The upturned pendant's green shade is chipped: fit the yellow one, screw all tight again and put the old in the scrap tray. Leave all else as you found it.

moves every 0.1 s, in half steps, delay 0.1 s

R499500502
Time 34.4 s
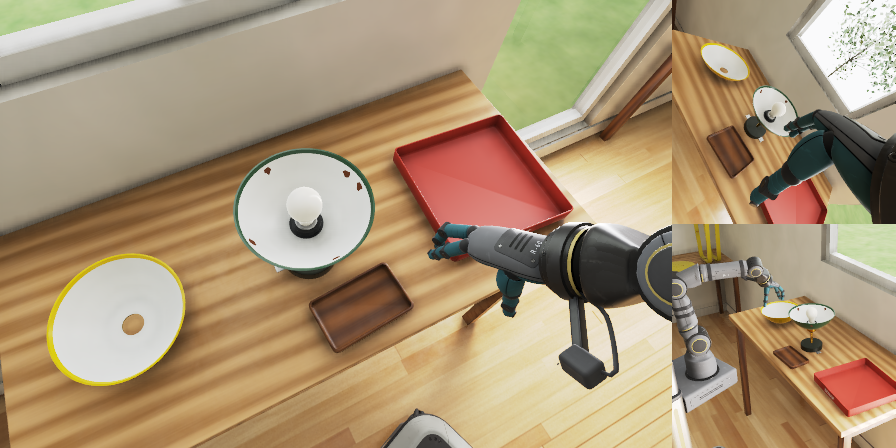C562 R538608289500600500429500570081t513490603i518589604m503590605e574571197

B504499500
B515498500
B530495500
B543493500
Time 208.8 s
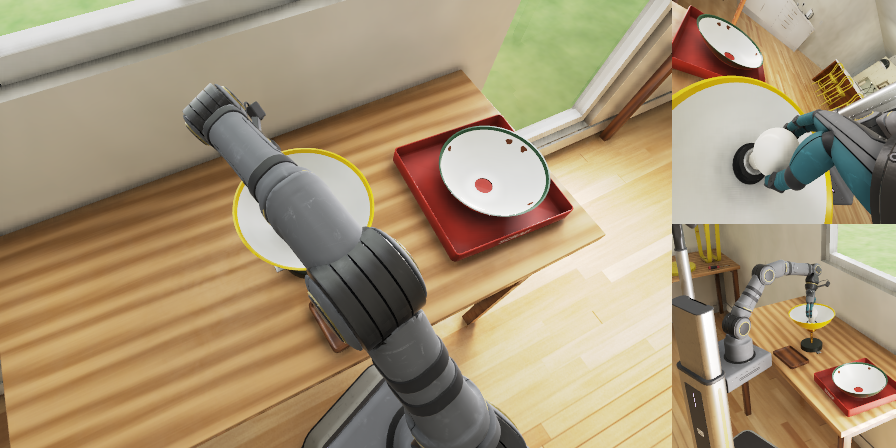C562 R488650336500600500594500465050t506509604i520572605m505571605e507589280

Rt500499500i500502500m500502500
R501492504t501499500i500502500m500502500
R501492502500498500500t501498500i500503500m500502500
R501482502500490500500t504491500i500508500m501508500
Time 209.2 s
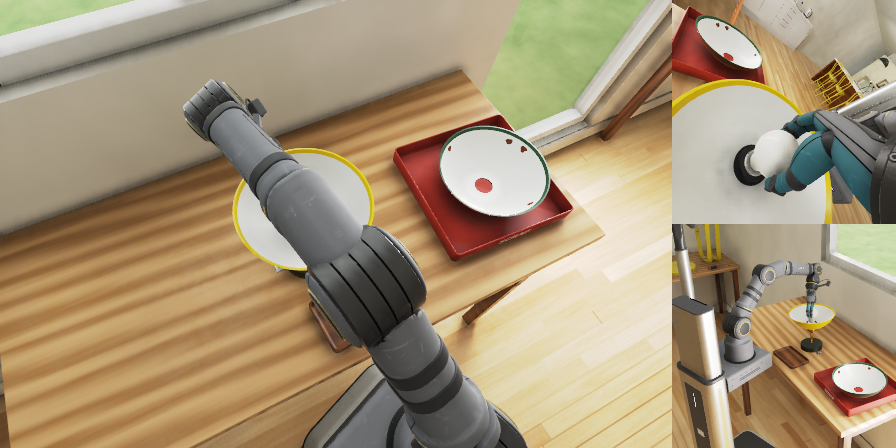C562 R488649337500600500593500464055t505506604i521574605m505574606e507589281

R502468501500480500500t507484500i499512500m501515499
R502442501498464499500t507483499m500515500
R501418498498448499500t505490498i499506499
R501388498500434500500t502497499i500503499m500503500
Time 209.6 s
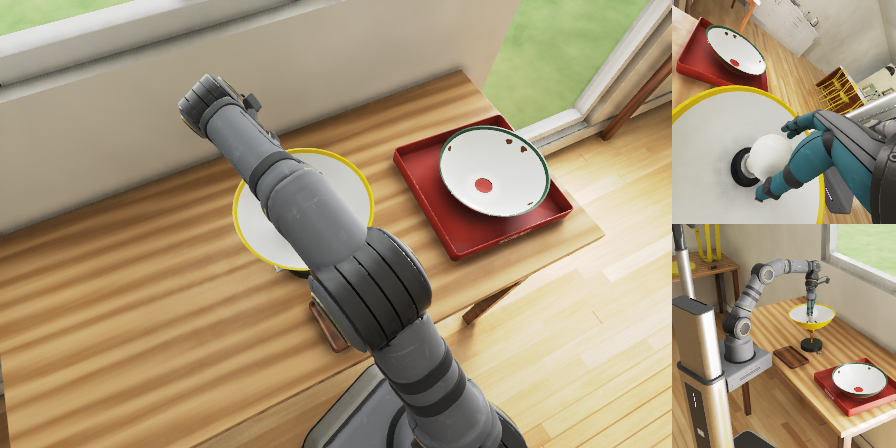C562 R488643337500600500597500477081t511490603i520587605m506588606e509586277

R505374491500428500500
R517382467500424500500
R531408440501424498500
R545444410501428498500
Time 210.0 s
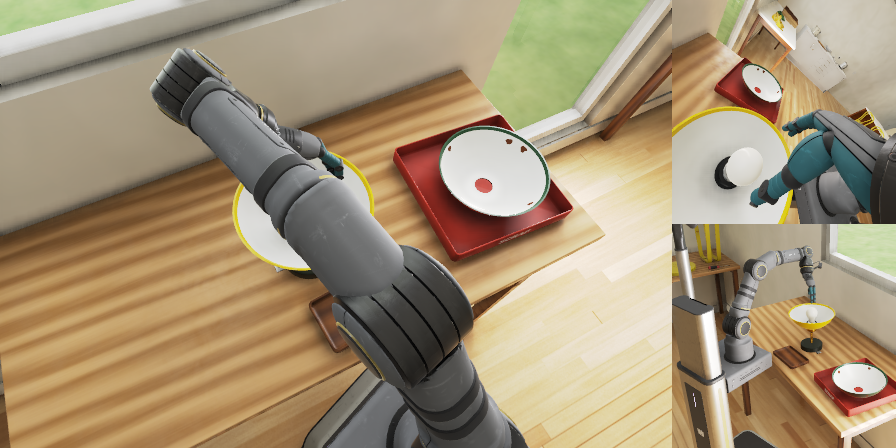C562 R490623334500600500598500519081t512489603i520588605m506589605e518576266

R550472397501436498500
R545492410500452500500
R532498436500468500500
R517500467498484499500
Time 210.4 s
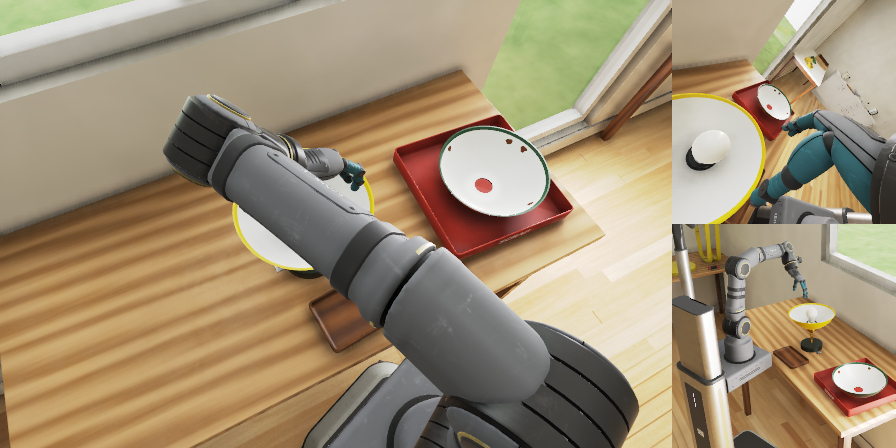C562 R497618318500600501585500552081t512489603i520588605m506589605e537570250

hold
R501500498498498499500
hold
R499500502
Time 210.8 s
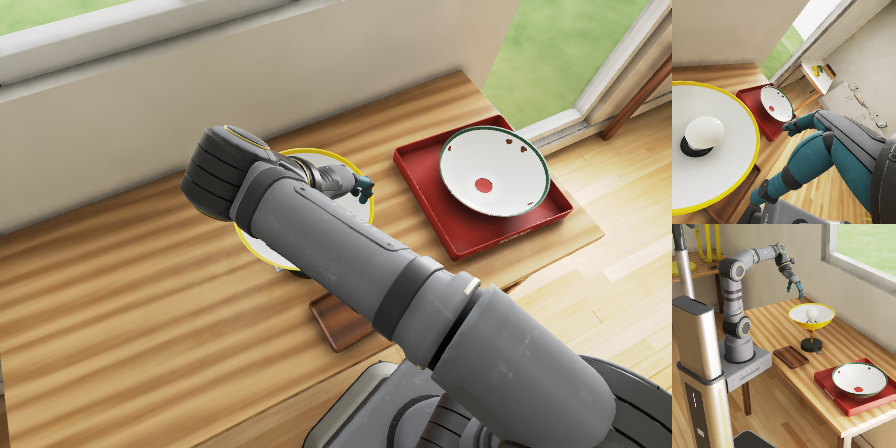C562 R499618316500600500583500556081t512489603i520588605m506589605e539570248

hold
hold
hold
hold
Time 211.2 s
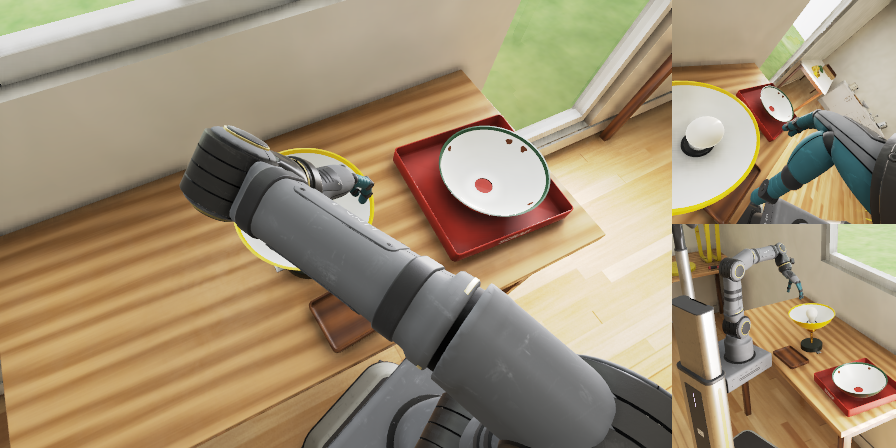C562 R499618316500600500583500556081t512489603i520588605m506589605e539570248

hold
hold
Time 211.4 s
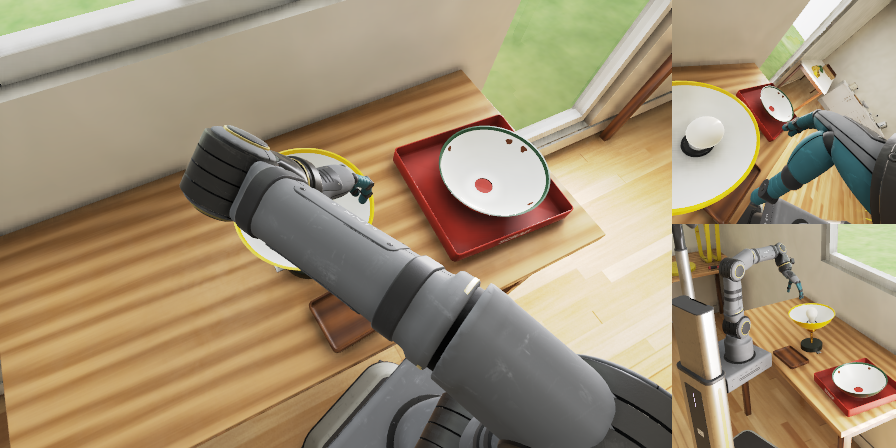C562 R499618316500600500583500556081t512489603i520588605m506589605e539570248

hold
hold
hold
hold
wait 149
done
